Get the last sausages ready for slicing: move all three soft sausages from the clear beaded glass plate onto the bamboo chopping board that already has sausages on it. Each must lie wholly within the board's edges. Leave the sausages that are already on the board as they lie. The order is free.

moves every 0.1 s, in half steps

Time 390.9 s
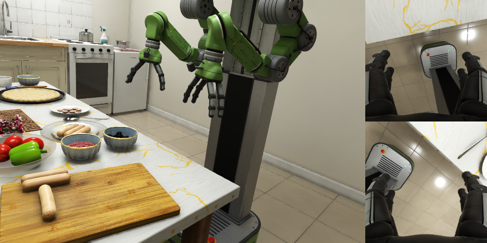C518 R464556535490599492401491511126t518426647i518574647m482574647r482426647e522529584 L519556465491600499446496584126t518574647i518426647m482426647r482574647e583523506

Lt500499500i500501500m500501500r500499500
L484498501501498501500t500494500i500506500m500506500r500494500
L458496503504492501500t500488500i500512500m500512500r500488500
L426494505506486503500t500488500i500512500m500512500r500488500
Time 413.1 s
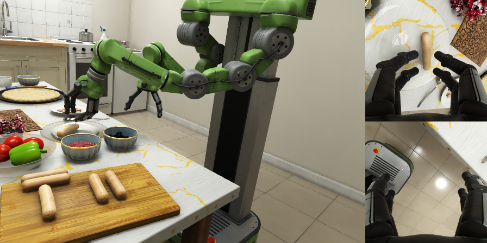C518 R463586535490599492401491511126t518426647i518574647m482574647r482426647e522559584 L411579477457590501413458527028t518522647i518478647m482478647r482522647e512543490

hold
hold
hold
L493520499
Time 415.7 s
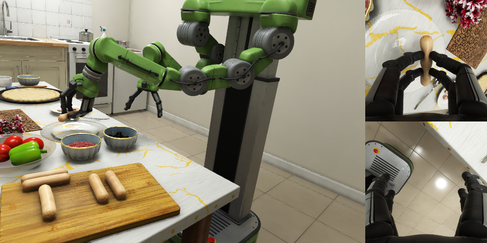C518 R464586535491599492401491511126t518426647i518574647m482574647r482426647e522559584 L409576473456590501414457526008t518513646i518489645m482488645r482512645e510539488

Lt500496499i500506498m500507498r500493498
Lt500497499i500505498m500505498r500495498
Lt500497499i500504499m500505499r500496499
Lt500498499i500503499m500504499r500496499
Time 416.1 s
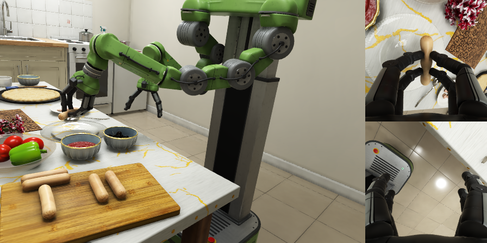C518 R463586535491599492401491511126t518426647i518574647m482574647r482426647e522559584 L409574472456590501413457526009t518513646i518488646m482487646r482514646e510539487

L506494497i500502500m500502500r500497500
L521480479500494500500t500499499i500502499r500498499
L540468458500490500500t500499500i500502499m500502499r500498499
L560466438500484500500i500502499
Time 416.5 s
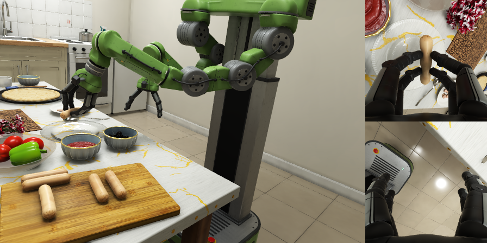C518 R463586535491599492401491511126t518426647i518574647m482574647r482426647e522559584 L413571468456590500413457523012t518515646i518486647m482486647r482515647e512540486

L574474424501480499500
L578486417501478499500t500497499i500503499m500504499r500496499
L580494416501476499500m500503499
L580496416501474499500t500498499r500497499
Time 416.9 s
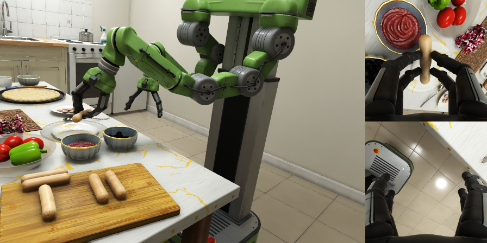C518 R464586535491599492401491511126t518426647i518574647m482574647r482426647e522558584 L428568451456590494410457509013t518515647i518486647m482485647r482515647e520546480

L580496416501474499500i500502499
L580498416501472499500
L580500416501472499500r500498499
L581498414501472499500i500504499m500504499r500496499
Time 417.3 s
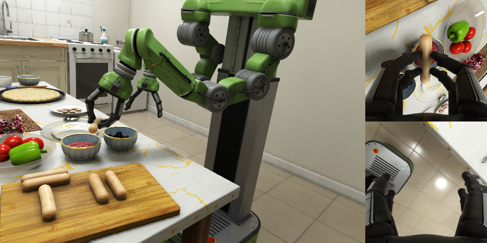C518 R464586535491599492401491511126t518426647i518574647m482574647r482426647e522559584 L444568433458590487410457491013t518515646i518486647m482485647r482515647e529550475

L580498416503472500500t500497499i500505498m500505498r500495498
L580500416503472500500t500496499i500507498m500507498r500493498
L580498416500472500500i500506498m500506498r500494498
L580504418501474499500
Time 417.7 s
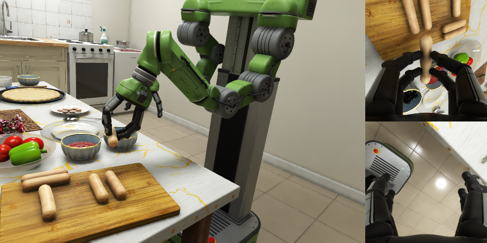C518 R464586535490599492401491511126t518426647i518574647m482574647r482426647e522559584 L461568415461590480414457472011t518514646i518487646m482486647r482514647e536552469

L575514423501476499500t500498499i500504499m500504499r500496499
L565538430500478500500i500503499m500503499r500497499
L553562445500482500500i500502499
L533574468500486500500t500498500m500503499r500497499
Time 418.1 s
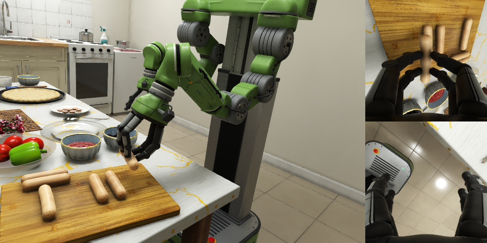C518 R464586535490599492401491511126t518426647i518574647m482574647r482426647e522559584 L474575400465590476420457458012t518514646i518486647m482486647r482515647e543555465

L516572485500490500500i500502499m500502499r500498499
L506558497
L501540501t500499499
L500520503
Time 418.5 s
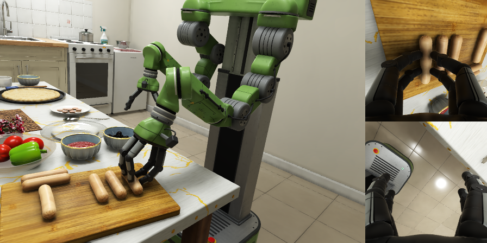C518 R464586535490599492401491511126t518426647i518574647m482574647r482426647e522559584 L476588398466590474421458455013t518514647i518486647m482485647r482516647e546561467

hold
L501500501
L501500501t500495499i500507498m500507498r500493498
Lt500493498i500510497m500510497r500490497
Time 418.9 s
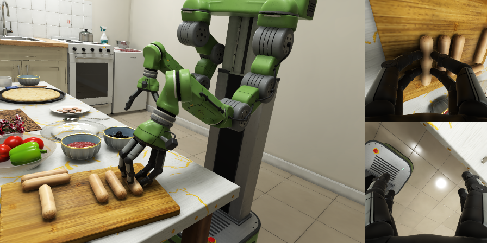C518 R464586535490599492401491511126t518426647i518574647m482574647r482426647e522559584 L476589398466590474422457455013t518515647i518486646m482485647r482516647e546561467

Lt500492497i500510496m500511496r500489496
Lt500495498i500507497m500508497r500492497
Lt500496499i500505498m500506498r500494498
L501496501t500501500i500500499m500500499r500499499
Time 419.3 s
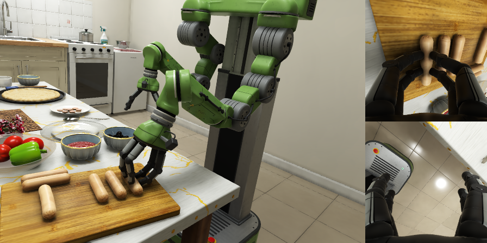C518 R464586535490599492401491511126t518426647i518574647m482574647r482426647e522559584 L476589398466590474422457455009t518513646i518488646m482488646r482514646e546561467

L501494501t500510500i500489500m500490500r500509500
L501494501t500516500i500483501m500483500r500515500
L501490501t500515500i500483501m500484500r500516500
L506474506i500489500r500511500
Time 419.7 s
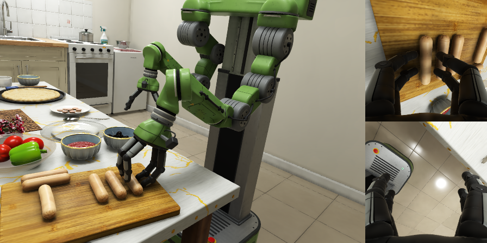C518 R464586535490599492401491511126t518426647i518574647m482574647r482426647e522559584 L476588398466590474422457455037t518527647i518474647m482474646r482526646e546561467

L513452510t500503500i500495500m500495500r500505500
L520428514m500499500r500501500
L524414519
L524410521
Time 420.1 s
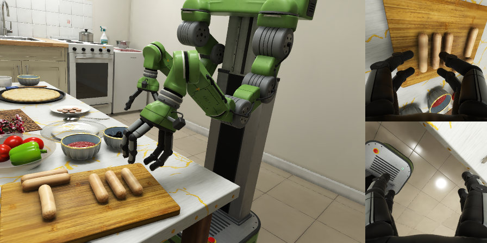C518 R464586535490599492401491511126t518426647i518574647m482574647r482426647e522559584 L480575400465590474422457455045t518531647i518469647m482469647r482531646e546557466

L523416520
L518430516
L514446511
L508468506
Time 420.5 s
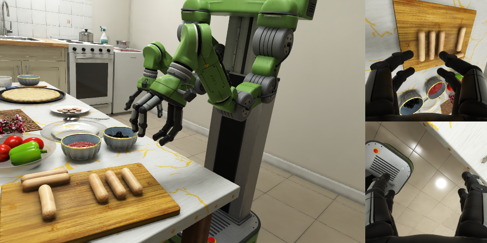C518 R464586535490599492401491511126t518426647i518574647m482574647r482426647e522559584 L484560404465590474422457455045t518531647i518469647m482469647r482531646e546551465

hold
L501498501
hold
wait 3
L500498503
